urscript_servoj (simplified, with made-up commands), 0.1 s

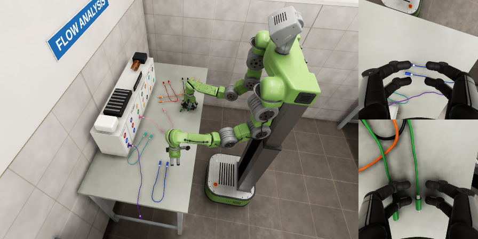R joints 9 -5 30 68 142 114 -39, 472 -255 -2, 0 0 -100, -99 13 0, 26, tips 19 -21 131, 18 21 131, -18 21 131, -18 -21 131. L joints 16 -11 60 59 127 139 35, 486 315 138, 0 0 -100, -24 97 0, 26, tips 18 21 130, 18 -21 131, -18 -21 131, -18 21 130. Torso joints 838. Base. Camera 356 909 1284, 11 -62 -78, -98 -17 0
right: servoj([0.1488, -0.0910, 0.5233, 1.1947, 2.4863, 1.9912, -0.6747])
right: rq_move(202)
right: set_thumb([0.019, -0.021, 0.131])
right: set_index([0.018, 0.021, 0.131])
right: set_middle([-0.018, 0.021, 0.131])
right: set_ring([-0.018, -0.021, 0.131])
left: servoj([0.2824, -0.1874, 1.0495, 1.0321, 2.2125, 2.4285, 0.6029])
left: rq_move(203)
left: set_thumb([0.018, 0.021, 0.130])
left: set_index([0.018, -0.021, 0.131])
left: set_middle([-0.018, -0.021, 0.131])
left: set_ring([-0.018, 0.021, 0.130])
set_torso([0.838])
set_base([0.000, 0.000, 0.0000])

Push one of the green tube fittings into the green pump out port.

right: rq_move(213)
right: set_thumb([0.019, -0.018, 0.131])
right: set_index([0.018, 0.017, 0.131])
right: set_middle([-0.018, 0.017, 0.131])
right: set_ring([-0.018, -0.017, 0.131])
left: servoj([0.2820, -0.1865, 1.0490, 1.0315, 2.2124, 2.4284, 0.6032])
left: set_ring([-0.018, 0.021, 0.131])
